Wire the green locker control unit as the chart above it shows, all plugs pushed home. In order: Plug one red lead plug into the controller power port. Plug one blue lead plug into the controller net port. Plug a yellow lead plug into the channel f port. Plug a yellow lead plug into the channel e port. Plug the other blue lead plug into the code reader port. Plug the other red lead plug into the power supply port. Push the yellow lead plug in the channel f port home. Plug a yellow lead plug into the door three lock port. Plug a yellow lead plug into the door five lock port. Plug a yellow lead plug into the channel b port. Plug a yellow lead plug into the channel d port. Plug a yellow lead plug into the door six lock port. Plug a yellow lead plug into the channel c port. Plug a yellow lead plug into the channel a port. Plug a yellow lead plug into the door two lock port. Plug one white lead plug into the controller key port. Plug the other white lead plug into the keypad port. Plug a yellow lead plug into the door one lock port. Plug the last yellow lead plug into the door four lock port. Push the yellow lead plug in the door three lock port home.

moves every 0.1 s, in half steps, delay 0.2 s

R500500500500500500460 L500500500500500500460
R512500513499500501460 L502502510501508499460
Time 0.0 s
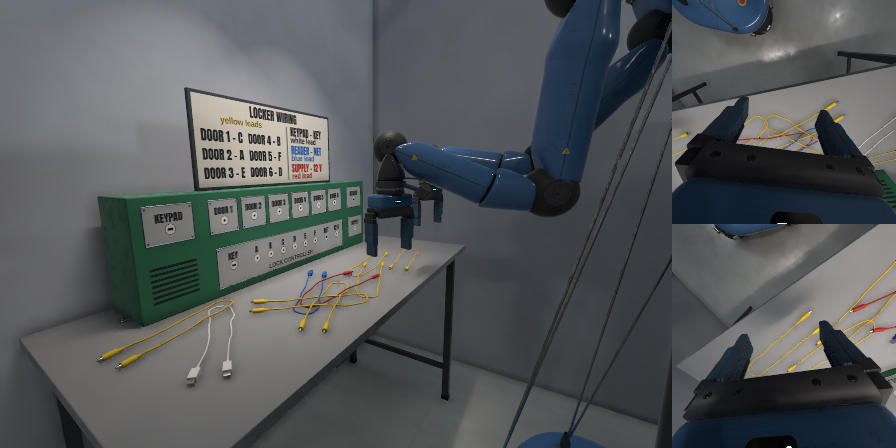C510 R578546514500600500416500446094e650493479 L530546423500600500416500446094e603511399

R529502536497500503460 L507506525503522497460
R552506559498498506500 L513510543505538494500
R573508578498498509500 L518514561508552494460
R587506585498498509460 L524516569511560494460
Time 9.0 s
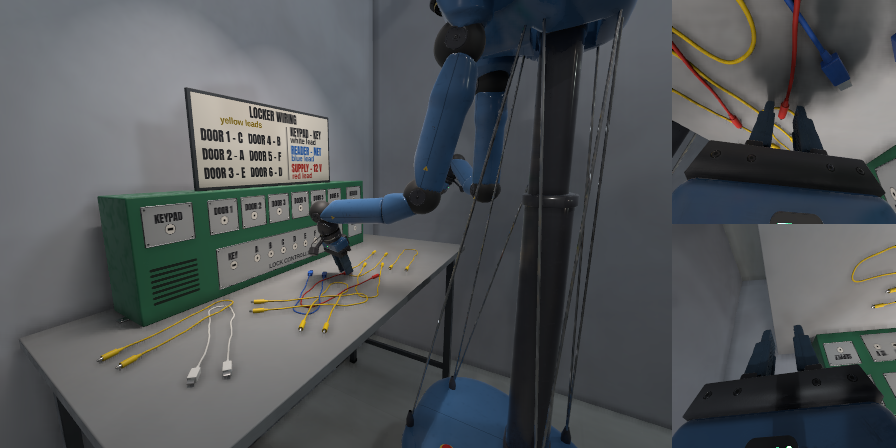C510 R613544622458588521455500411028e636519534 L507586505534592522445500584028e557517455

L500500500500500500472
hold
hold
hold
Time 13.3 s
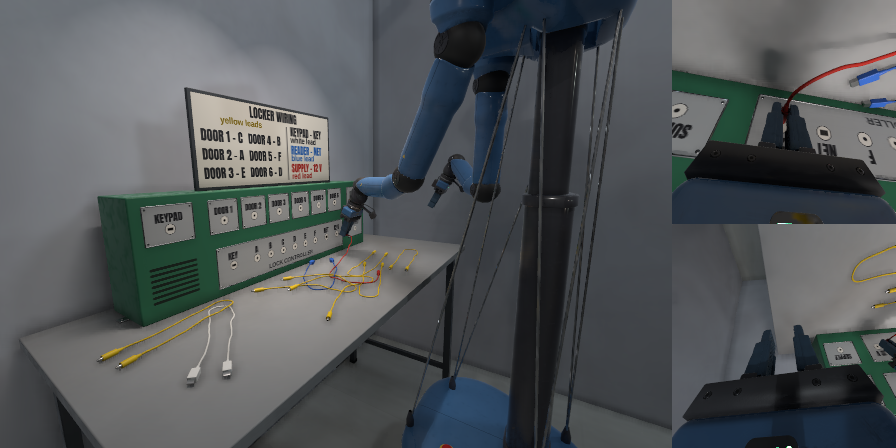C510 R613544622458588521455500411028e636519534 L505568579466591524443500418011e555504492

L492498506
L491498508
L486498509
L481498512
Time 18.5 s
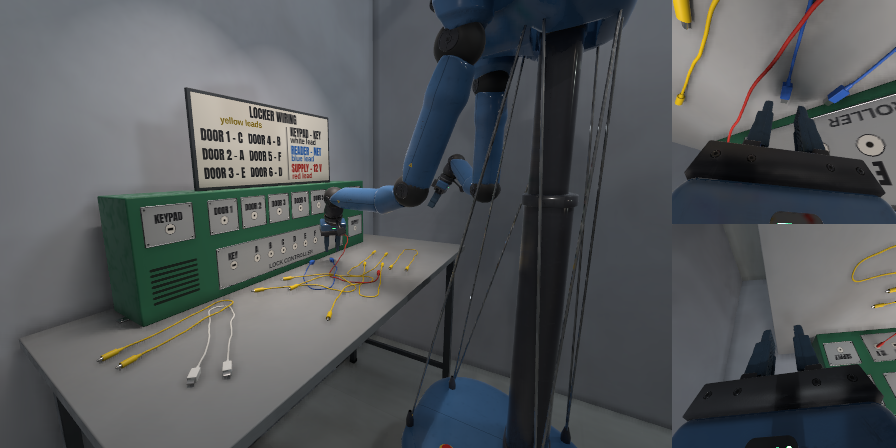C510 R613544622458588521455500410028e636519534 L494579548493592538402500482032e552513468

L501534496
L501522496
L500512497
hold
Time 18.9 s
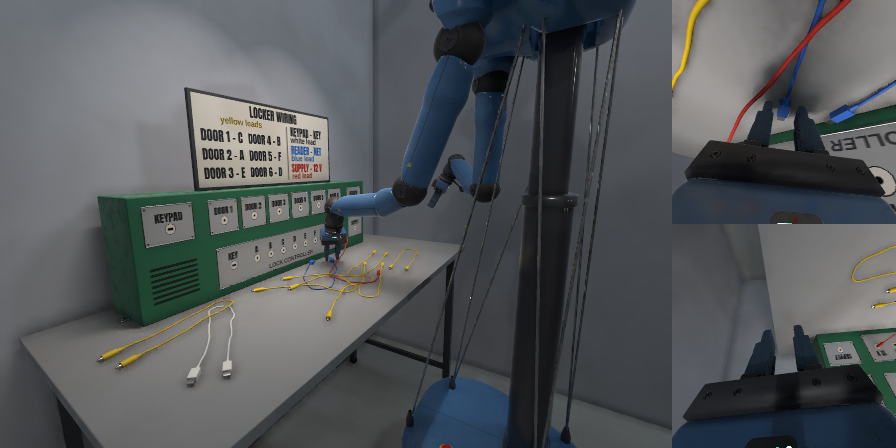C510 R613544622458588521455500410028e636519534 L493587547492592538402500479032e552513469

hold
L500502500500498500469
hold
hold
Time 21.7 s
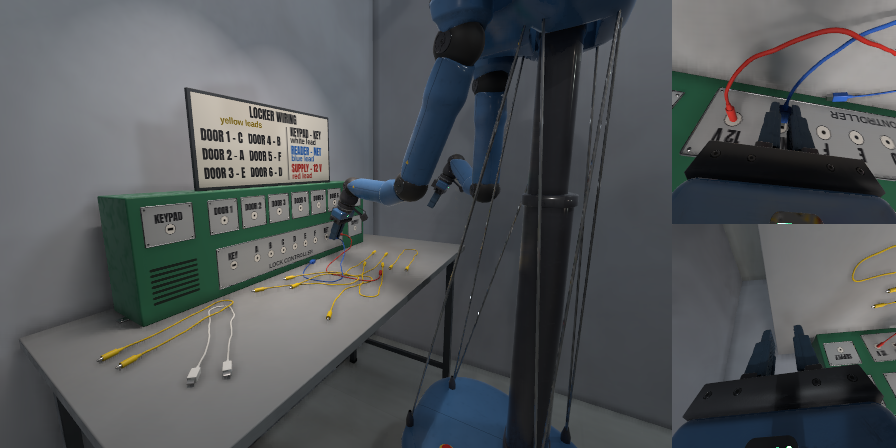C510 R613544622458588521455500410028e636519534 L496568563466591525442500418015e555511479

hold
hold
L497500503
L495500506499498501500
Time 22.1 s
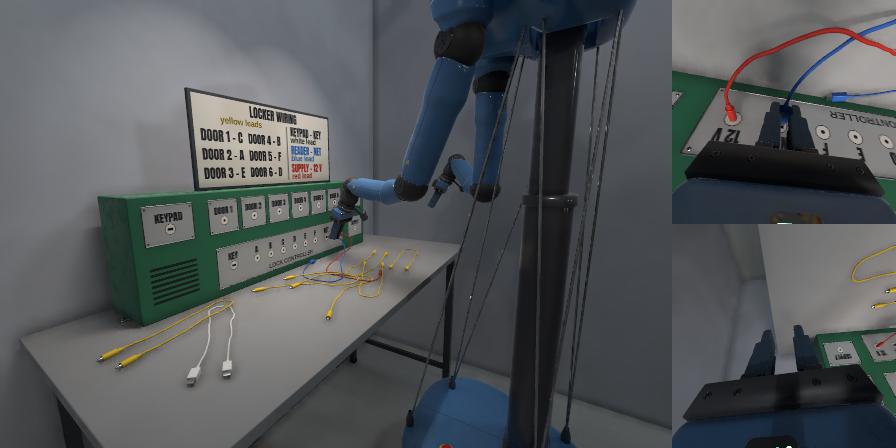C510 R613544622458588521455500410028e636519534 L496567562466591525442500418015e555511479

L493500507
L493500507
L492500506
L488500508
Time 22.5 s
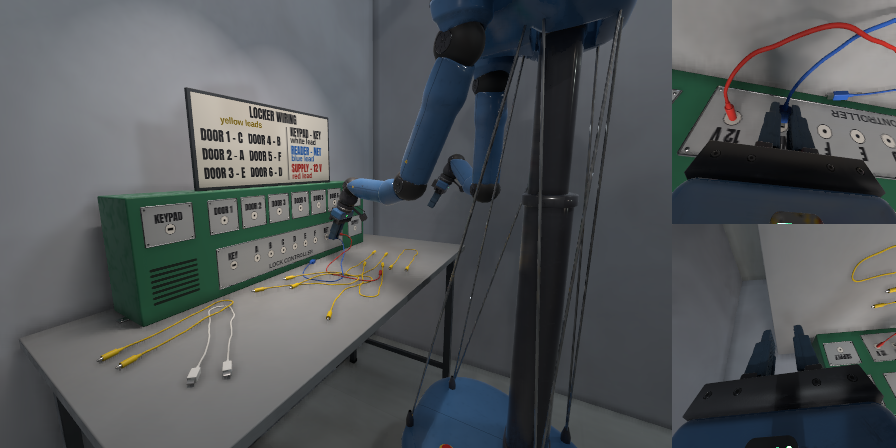C510 R613544622458588521455500410028e636519534 L495568564465591524443500418015e555510480

L481498512
L476498518501500501500
L476500518
L476500518
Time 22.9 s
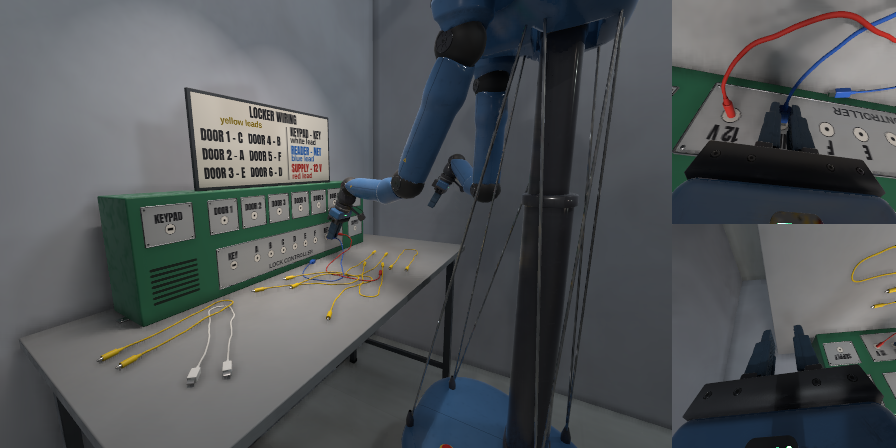C510 R613544621458588521455500410028e636519534 L493568565466591523443499418015e553508483

L478500515
L480500514
L491500508
L500500500
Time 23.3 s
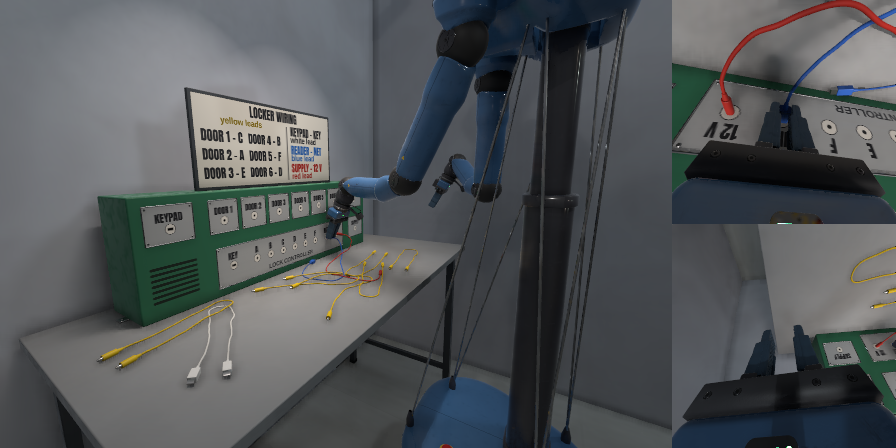C510 R614544621458588521455500410028e636519534 L492568566467592522443499418015e551507485

L503500500
hold
hold
L500500500501500501515
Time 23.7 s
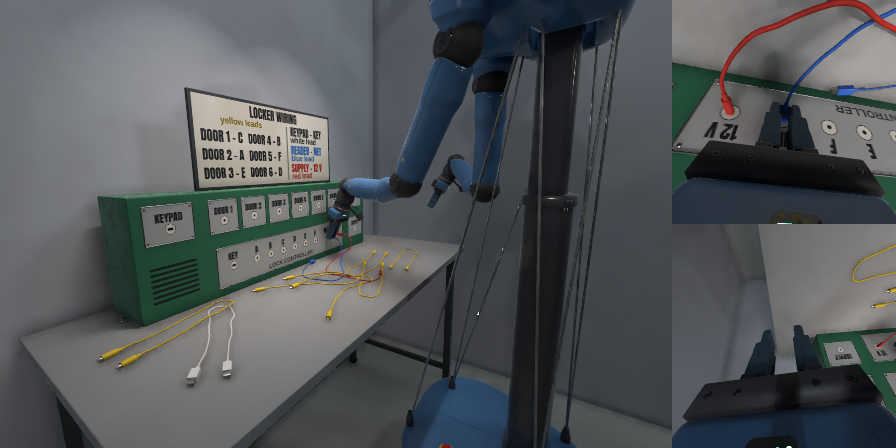C510 R612544622458588521455500410028e636519534 L492568566465591524443500418015e552508483

hold
hold
hold
hold
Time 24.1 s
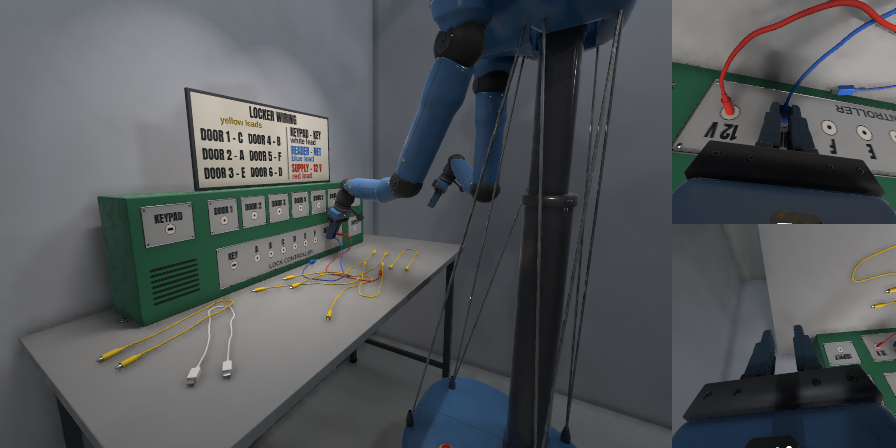C510 R613544622458588521455500410028e636519534 L492568566465590524443500418015e553508483

hold
hold
hold
L510476495
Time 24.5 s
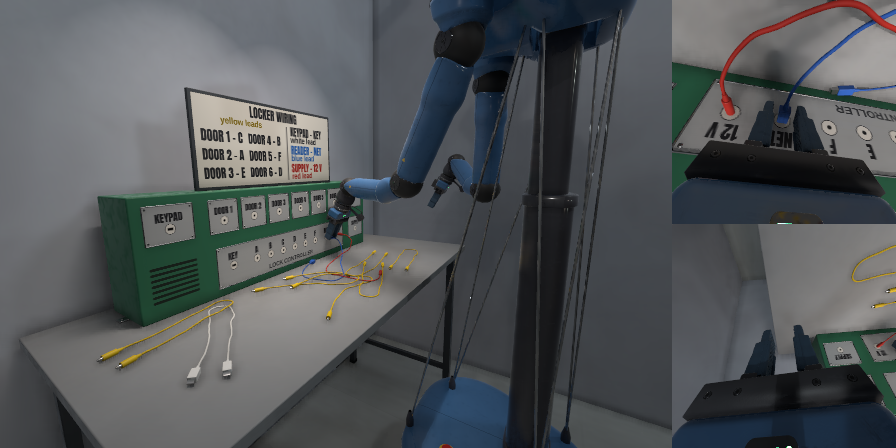C510 R613544622458588521455500411028e636519534 L492568566465590524443500418030e553508483

L515452484500498500500
L506448454500486497500
L490456421498472496500
L471476397498460496500
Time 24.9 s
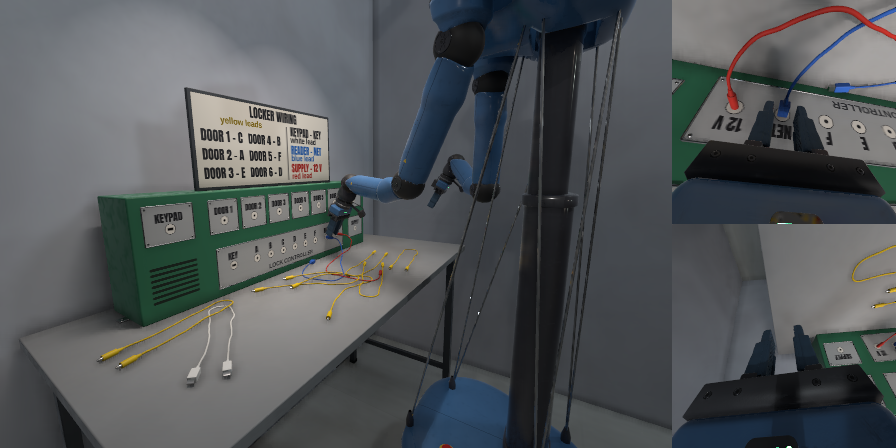C510 R613544622458588521455500410028e636519534 L494561563464590524445500417030e555511479

L457498382498450496500
L450510378498444496500
L447514381498442496500
L441520386499442499500
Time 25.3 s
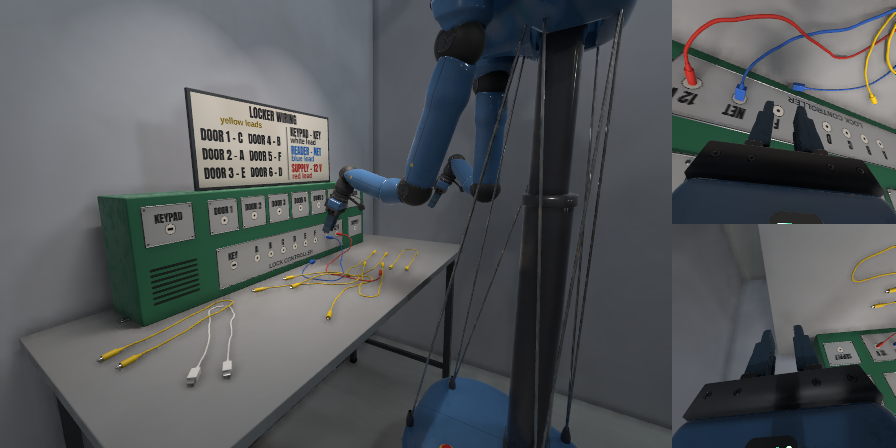C510 R613544622458588521455500410028e636519534 L489557543462592513469501405030e556514471

L434526391499440499500
L429534397499440499500
L426538405497444500500
L434542420499452501500
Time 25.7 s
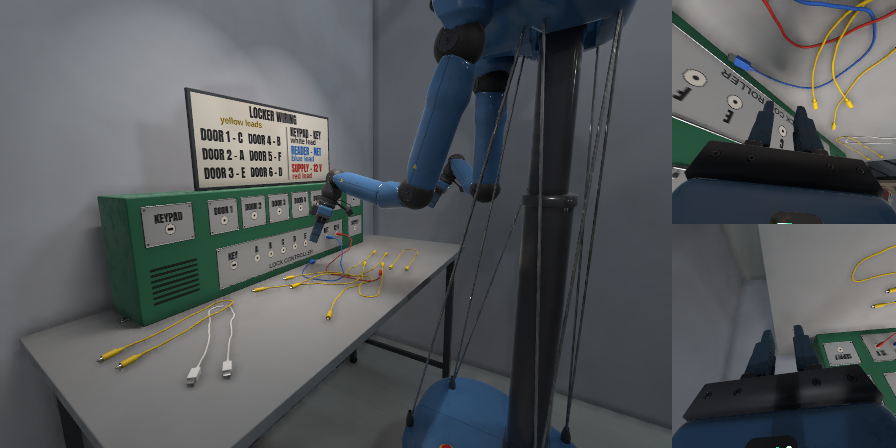C510 R613544622458588521455500410028e636519534 L474562515463593494518501402030e553514465

L447546437499462501500
L465542461499478501500
L479536484499490501500
L493522496
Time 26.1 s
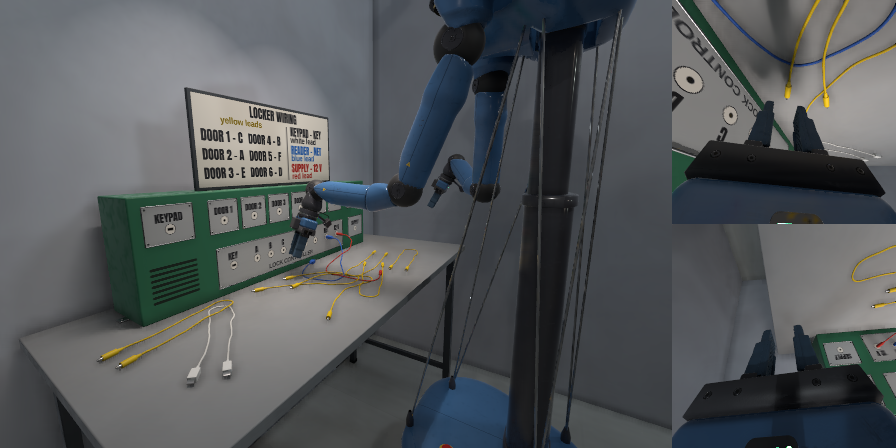C510 R613544622458588521455500410028e636519534 L461572499467592481549500413030e546512465

L497508500
hold
hold
hold
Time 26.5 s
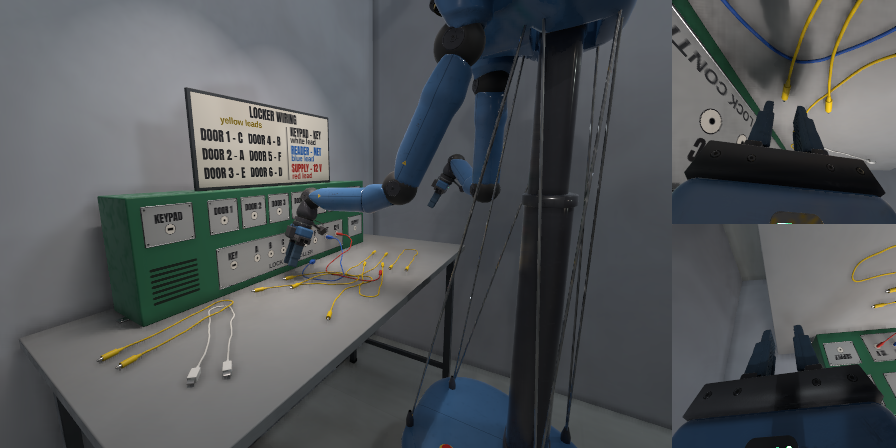C510 R613544622458588521455500410028e636519534 L459576498467592480551500414030e544511466

L499516499500498500500
L499532499
L499540499501498501500
L500540500
L501532499500498500500
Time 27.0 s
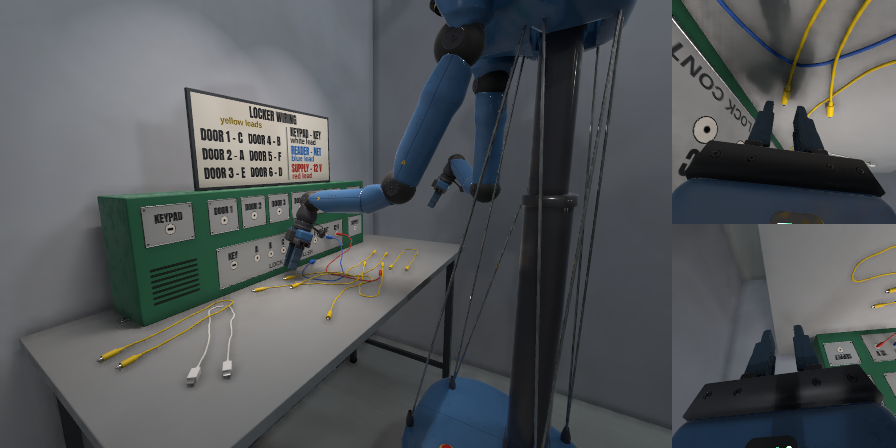C510 R613544622458588521455500410028e636519534 L459581498467592480552500415030e543511467

L501522499
L501512501
hold
L500502500500500500497
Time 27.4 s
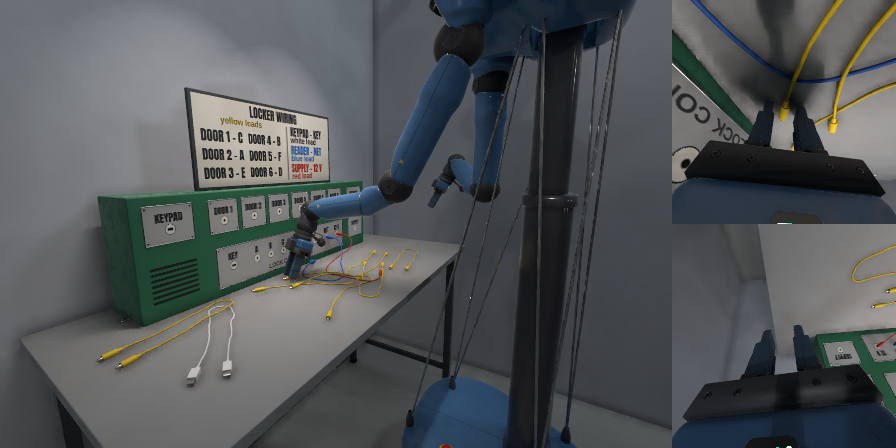C510 R613544622458588521455500410028e636519534 L459587498467592479553500415030e542510468

L500502500500500500470
hold
hold
hold
hold
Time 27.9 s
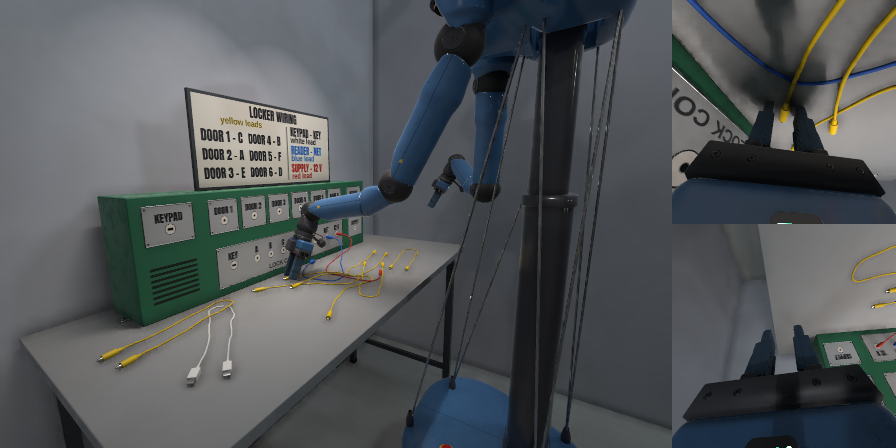C510 R613544622458588521455500410028e636519534 L459587498467592479553500415016e542510468

hold
hold
hold
L503474497
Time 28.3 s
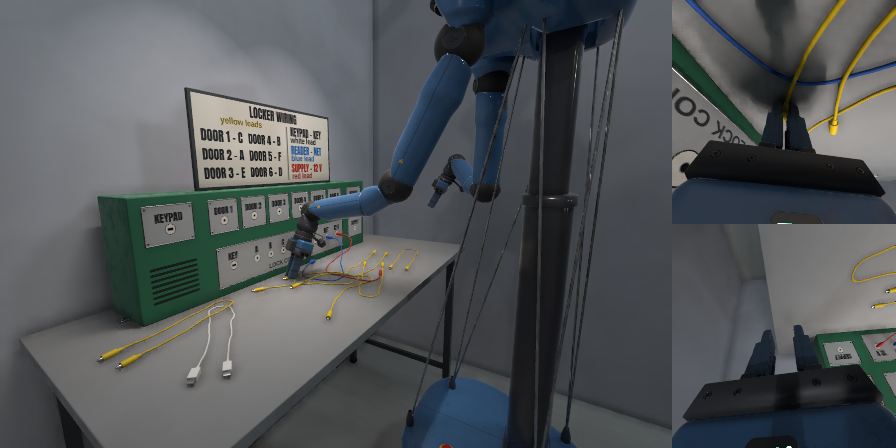C510 R613544622458588521455500411028e636519534 L459587498467592479553500415010e542510468

L507448501500504500500
L523434528501524499500
L542436561501544496500
L552450583501558496500
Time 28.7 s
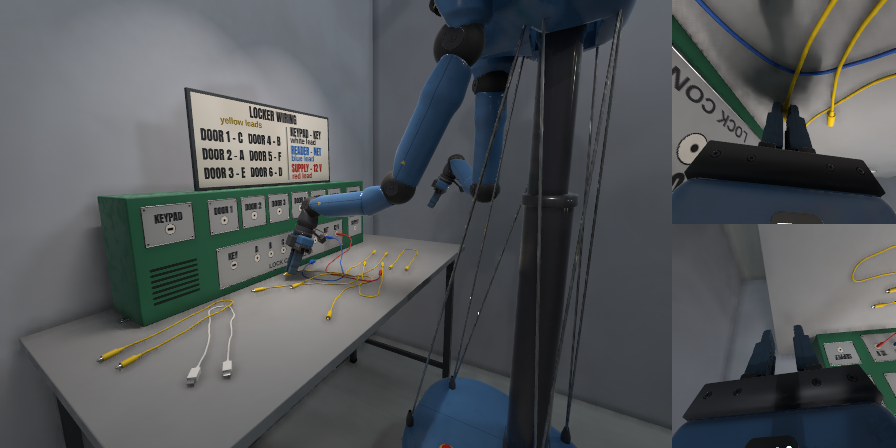C510 R613544622458588521455500410028e636519534 L459582498467592480552500415010e544511466

L554464596501564496500
L557474596500568497500
L560476596500568500500
L564478591501568501500
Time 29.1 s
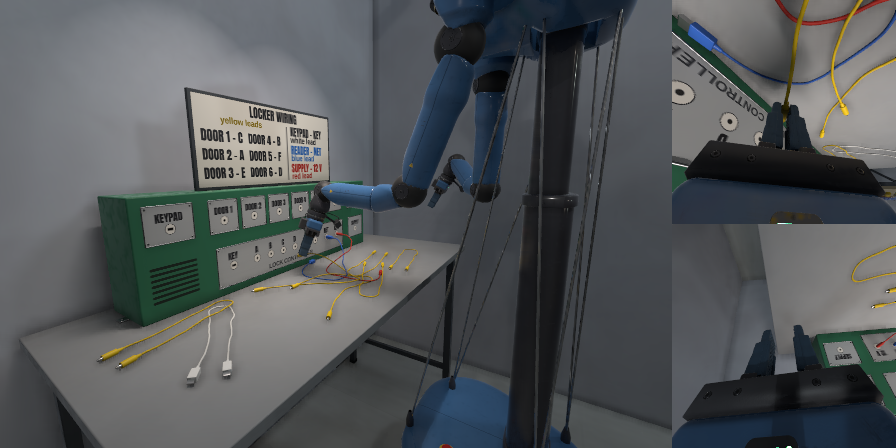C510 R613544622458588521455500411028e636519534 L471570517464593497508500400010e553514466

L562480587501566501500
L550486582503558503500
L532494576503548503500
L505508555501530501500
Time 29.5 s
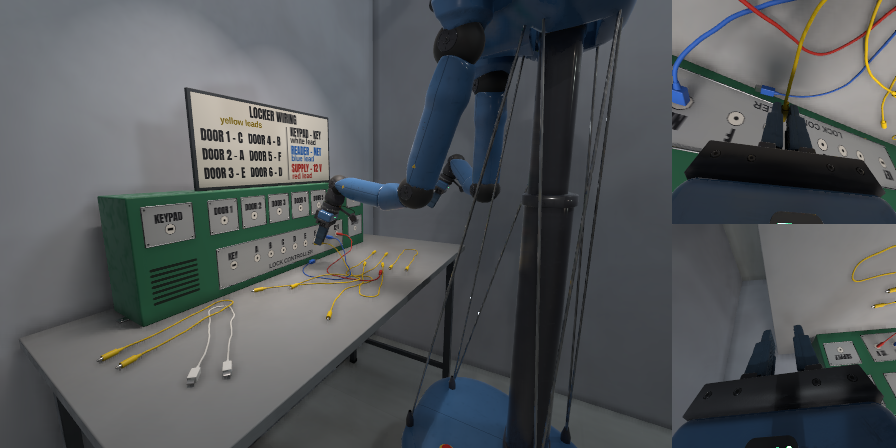C510 R613544622458588521455500410028e636519534 L483566535465593513464500407010e556515467

L483516531
L482512514
L492504503501500501500
hold
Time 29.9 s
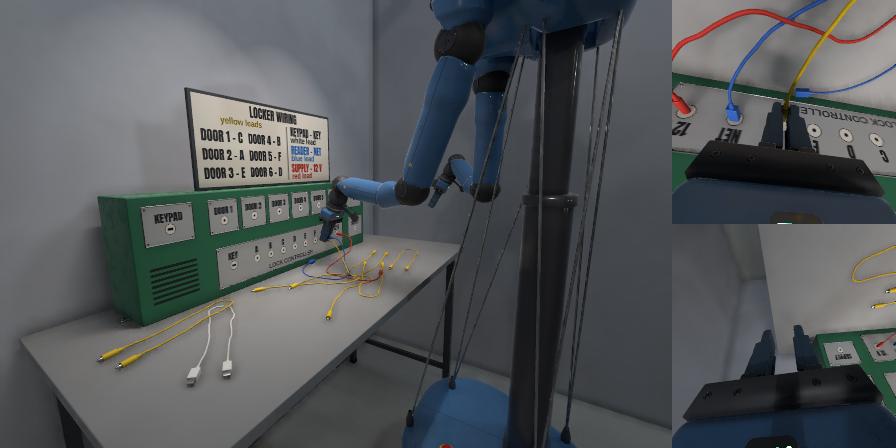C510 R613544622458588521455500411028e636519534 L485567548468592522443500418010e553512472

hold
hold
hold
hold
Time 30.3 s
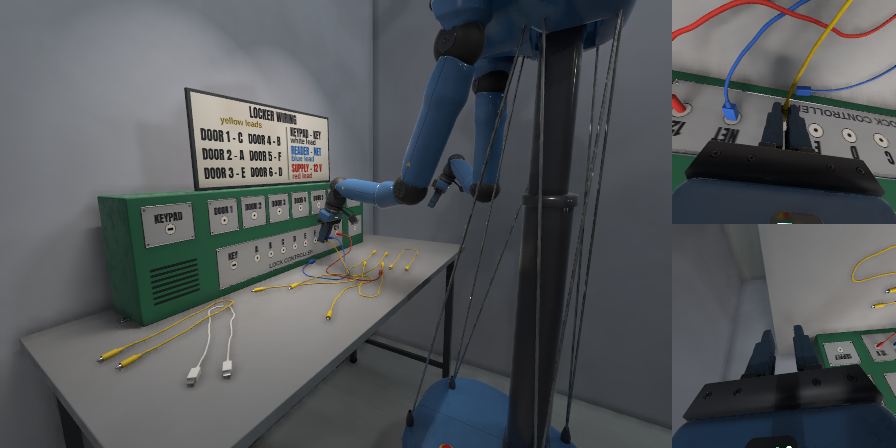C510 R613544622458588521455500410028e636519534 L484567548468592523443500418010e553513472

hold
hold
hold
hold
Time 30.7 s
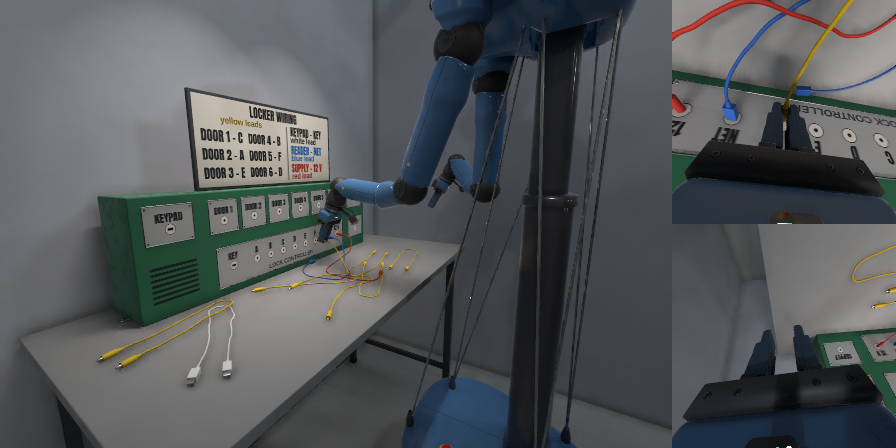C510 R613544622458588521455500410028e636519534 L484567548468592523443500418010e553513472

L495500503
L492500506499500499500
L492498506
L493500505
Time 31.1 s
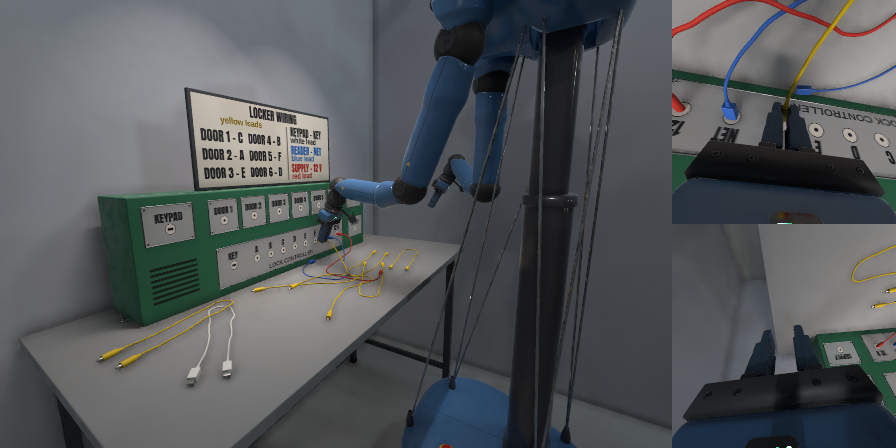C510 R613544622458588521455500410028e636519534 L483567548468592522443500418010e552512473

L492500506
L488498508
L485498511
L481498512
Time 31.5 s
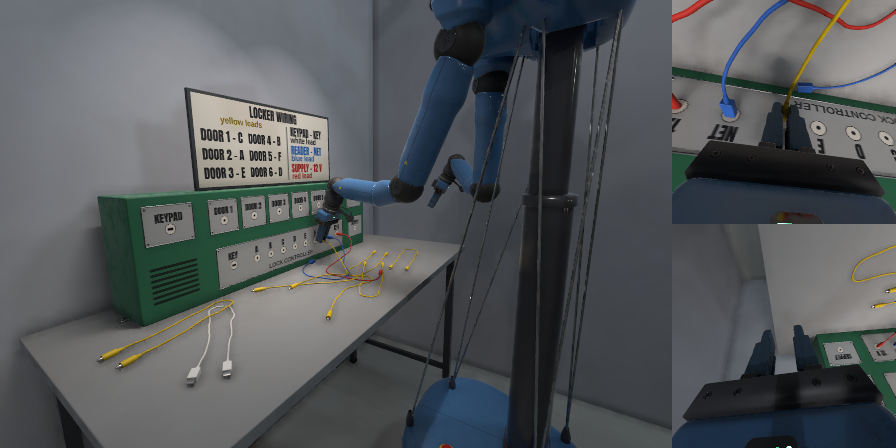C510 R613544622458588521455500410028e636519534 L482568550469593522443500418010e550511475

L477498517
L474498517
L480498514
L481498512
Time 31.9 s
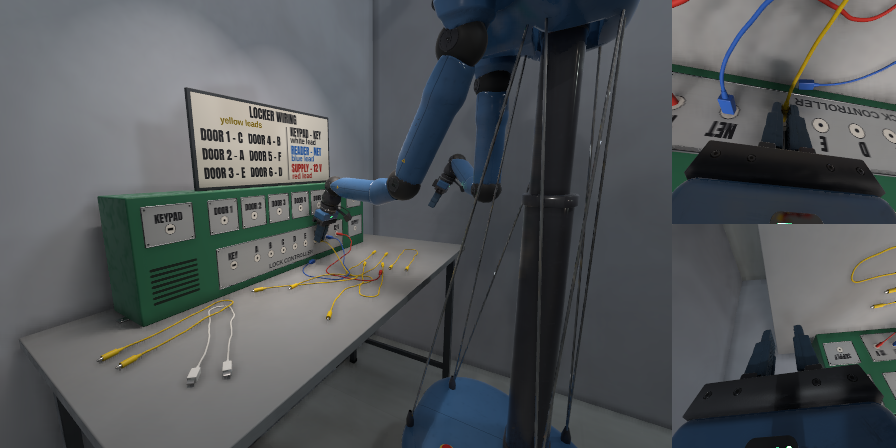C510 R613544621458588521455500410028e636519534 L480568551470593521443500418010e548509477

L492498506
L501498499
L503498497
hold
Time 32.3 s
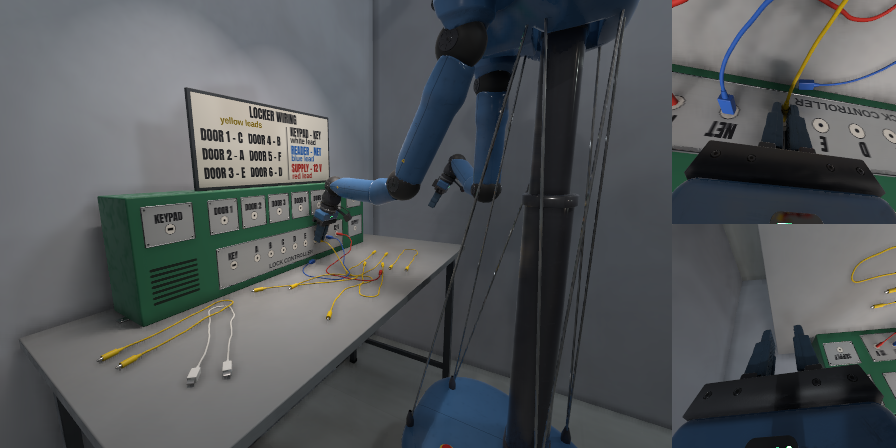C510 R613544622458588521455500411028e636519534 L480568551469593522443500418010e549510476

hold
hold
hold
L501500499
